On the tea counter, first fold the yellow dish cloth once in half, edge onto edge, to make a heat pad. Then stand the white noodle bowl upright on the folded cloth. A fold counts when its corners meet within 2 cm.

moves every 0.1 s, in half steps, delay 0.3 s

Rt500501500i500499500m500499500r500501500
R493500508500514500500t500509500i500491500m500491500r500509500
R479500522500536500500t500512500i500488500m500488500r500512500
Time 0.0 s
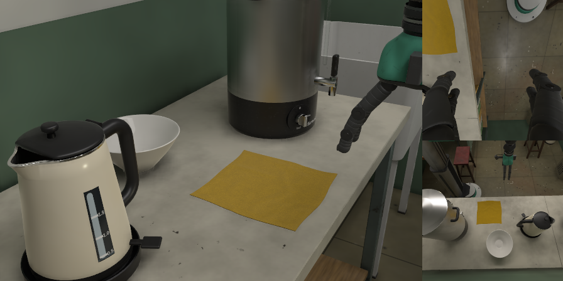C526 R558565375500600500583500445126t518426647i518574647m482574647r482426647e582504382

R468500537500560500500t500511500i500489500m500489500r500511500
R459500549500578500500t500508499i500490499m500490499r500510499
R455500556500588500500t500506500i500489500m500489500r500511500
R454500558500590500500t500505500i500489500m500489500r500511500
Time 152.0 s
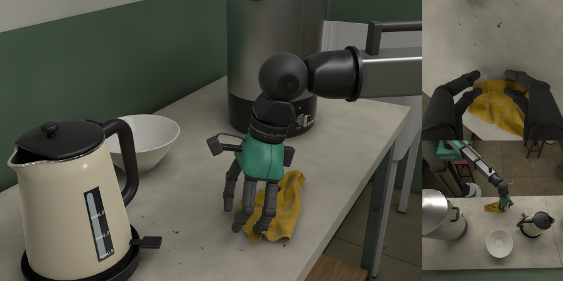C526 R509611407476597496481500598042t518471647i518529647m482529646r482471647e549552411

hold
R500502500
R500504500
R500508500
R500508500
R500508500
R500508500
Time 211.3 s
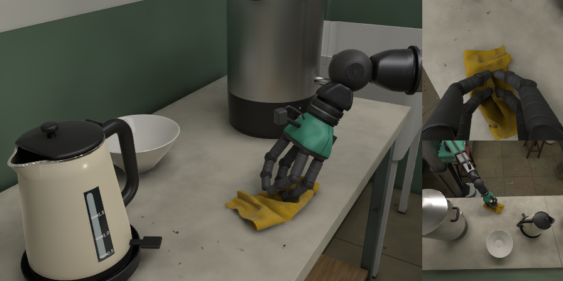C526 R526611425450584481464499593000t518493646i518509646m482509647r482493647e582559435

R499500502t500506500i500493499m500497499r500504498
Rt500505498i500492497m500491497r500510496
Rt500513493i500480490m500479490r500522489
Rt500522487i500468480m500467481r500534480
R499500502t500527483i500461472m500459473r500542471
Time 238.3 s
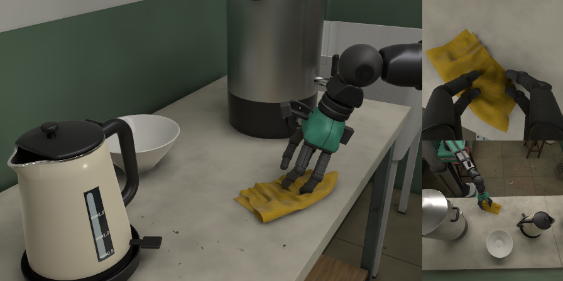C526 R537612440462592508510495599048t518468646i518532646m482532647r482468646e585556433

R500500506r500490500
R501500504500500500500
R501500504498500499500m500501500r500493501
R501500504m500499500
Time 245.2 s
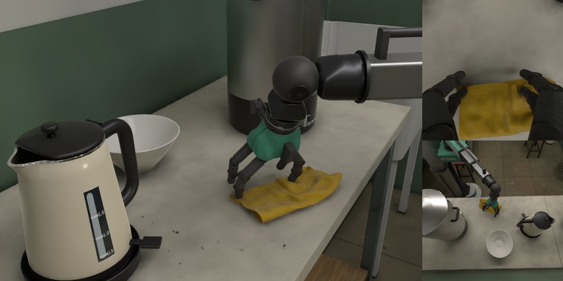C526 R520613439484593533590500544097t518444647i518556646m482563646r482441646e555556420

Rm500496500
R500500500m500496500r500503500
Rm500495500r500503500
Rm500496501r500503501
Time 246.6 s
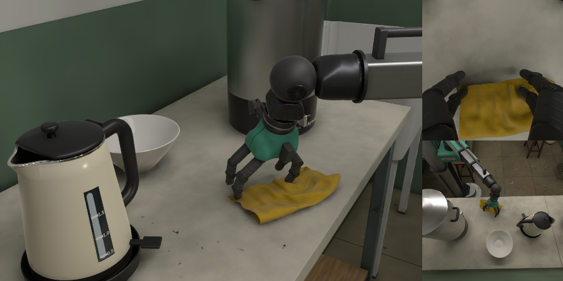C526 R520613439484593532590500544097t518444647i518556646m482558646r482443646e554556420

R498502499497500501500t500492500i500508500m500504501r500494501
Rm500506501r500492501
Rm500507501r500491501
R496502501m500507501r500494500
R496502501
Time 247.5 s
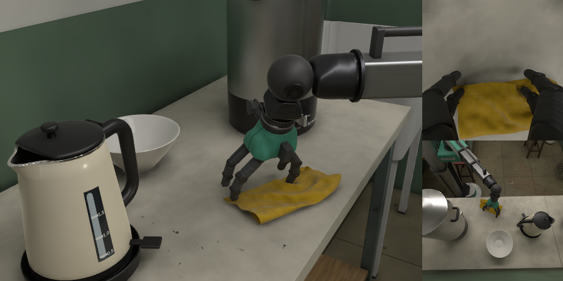C526 R519613439485594531590500544112t518436647i518564647m482562647r482436647e553556420

Rm500506499
R497502501m500506499
R498498499505500504500
R498494499510500508500m500507499r500494499
R501484498519500511500
R503474497527500514500r500498500
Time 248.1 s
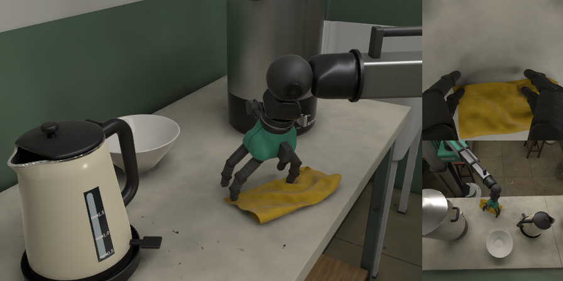C526 R519613438485594531590500544112t518435647i518564647m482564647r482436647e553556420

R505468493529500515500m500497500r500503500
R504466495527500514500m500495500
R502470494521500512500r500503500
R501478496516500508500m500498500
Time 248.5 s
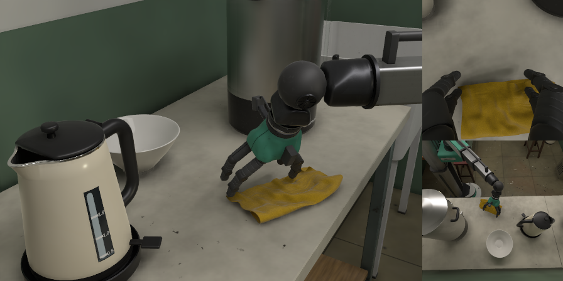C526 R519609438477585547590500544112t518435647i518564647m482569646r482432646e558556411

R501488498r500501500
hold
hold
R500498500
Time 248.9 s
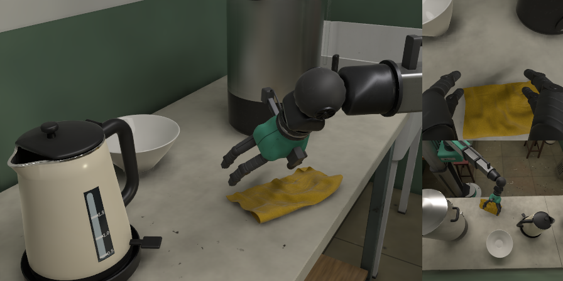C526 R519604438472577557590500544112t518436647i518564647m482565646r482435646e562556406

R500490500e500490500
R500478500e500480500
R500474500e500474500
R500480500e500482500
hold
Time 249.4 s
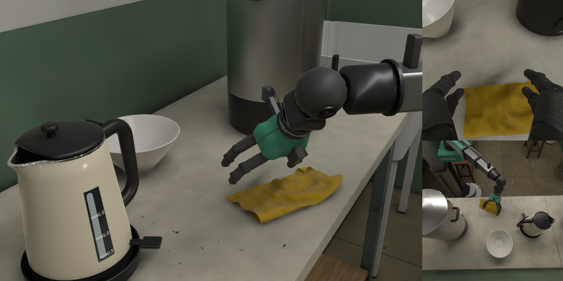C526 R519602438472578557590500544112t518436647i518564647m482565646r482436646e562554406

hold
hold
R499502521500484500500
R498504542498468499500
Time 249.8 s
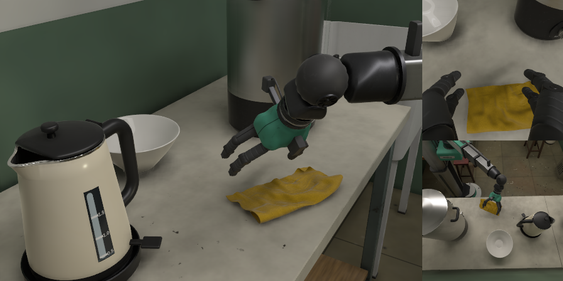C526 R519599438472578557590500544112t518436647i518564647m482565646r482436646e561551406

R498514554492456493500
R494528559484450486500
R492536563476450479500
R492538559474454472500
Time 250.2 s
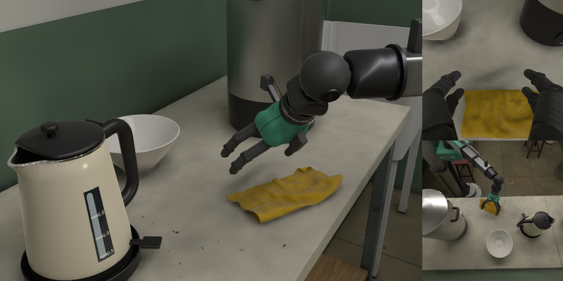C526 R519599443464579550582500558112t518436647i518564647m482565646r482436646e566551417

R490538552475456463500
R489534547475460457500
R487528542476466453500
R488518534476474449500
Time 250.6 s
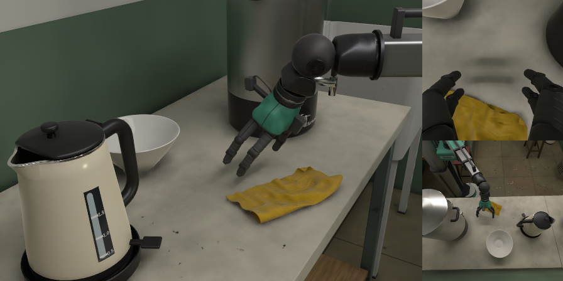C526 R517607455467592522556500583112t518436647i518564647m482565646r482436646e560551442

R490504522477484445500
R492490512478492443500
R492482506483498452500
R495482502489500464500
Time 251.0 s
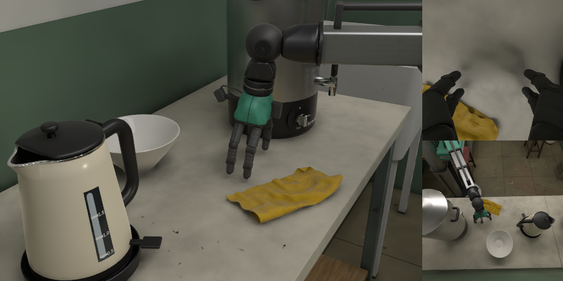C526 R516613463500600499535501594112t518436647i518564647m482565646r482436646e537551460

R500488500494500481500
R500496500
hold
hold
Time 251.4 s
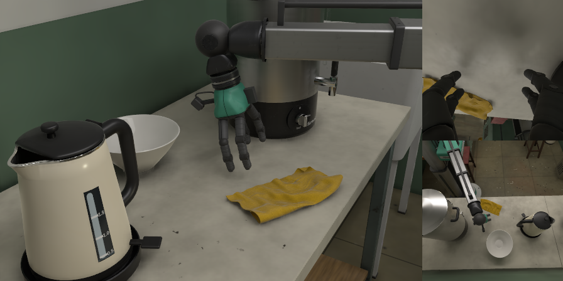C526 R515609464531594489533500594112t518436647i518564647m482565646r482436646e520551466

hold
R503510499506500513500t500504500i500496500m500495500r500505500
R503518497514500526500t500512500i500488500m500487500r500513500
R508518496519500536500i500488500m500487500r500513500
R508512496522500544500t500508500i500488500m500487500r500513500
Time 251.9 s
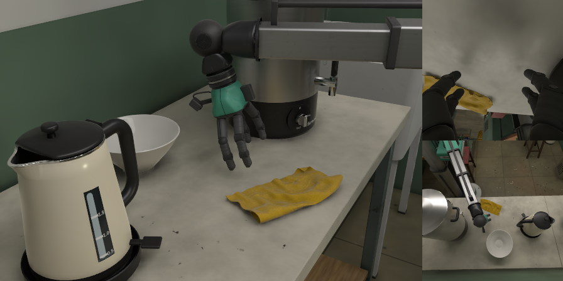C526 R515609464531595489533500594112t518436647i518564647m482565646r482436646e522551465

R508504496525498549500t500504500i500488500m500487500r500513500
R506492496525494549500t500504500i500488500m500487500r500513500
R500484494525482543500t500506500i500488500m500488500r500513500
R494478492526466535500t500508500i500488500m500488500r500512500
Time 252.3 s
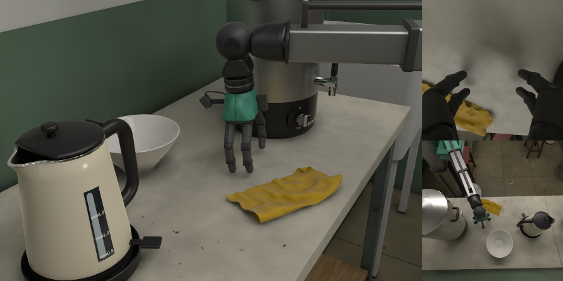C526 R516613464502600503534496594087t518448647i518550647m482549646r482451646e542551455

R483476488527456525500t500509500i500489500m500494500r500505500
R473476482530454517500t500509500i500495500m500495500r500505500
R464476476532452511500t500511500i500496500m500496500r500503500
R464476476533452510500t500501500m500498500r500502500
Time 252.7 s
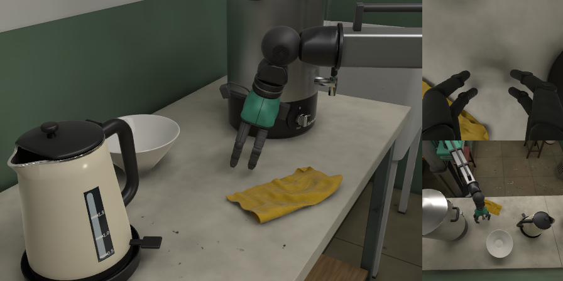C526 R514609463470594519518486597065t518455647i518536647m482535646r482466646e558551446

R460474475535454508500t500507499i500487498m500488498r500512498
R457472476536454506500t500504500i500499500m500499500r500501500
R458472474538456505500t500505500
R458470474541458504500t500503500m500504501
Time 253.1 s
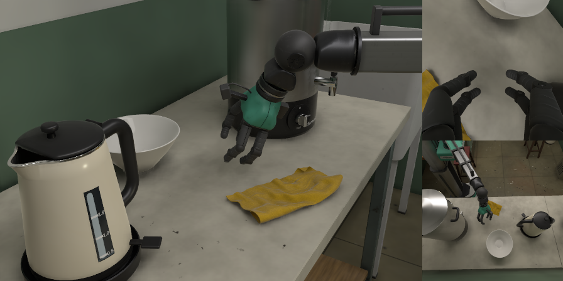C526 R506603458454585527485463592051t518464647i518531647m482531646r482469646e559551438

R456466474543460505500
R456462474542462507500t500501500
R458454474545466510500
R462448476547470512500
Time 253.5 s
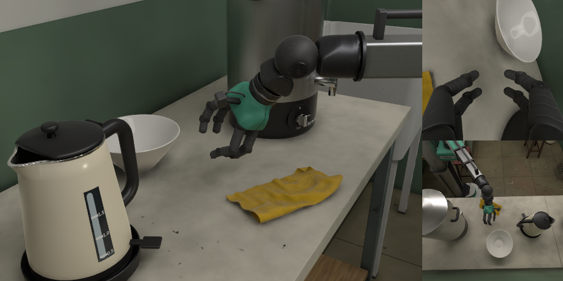C526 R496597452441574533460438567044t518470647i518529647m482529646r482470646e557551430

R474448482537480515500
R486454491524490517500
R495472496513496511500
R498490499
